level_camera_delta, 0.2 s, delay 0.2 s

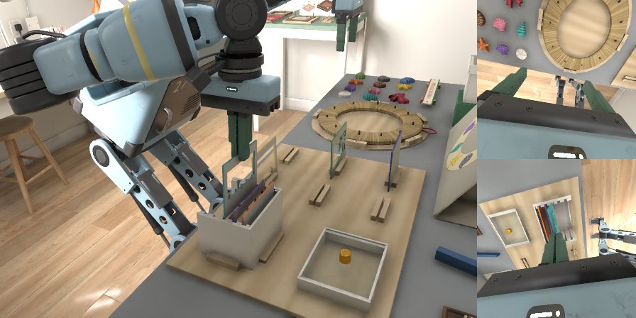R -11 291 558, -4 100 -6, -88 0 47, 2. L 294 263 1147, 0 100 0, -48 0 -88, 110. Base. Camera 474, -2 48 88, 100 5 0

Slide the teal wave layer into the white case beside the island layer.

R497538494507501497499 L500500500
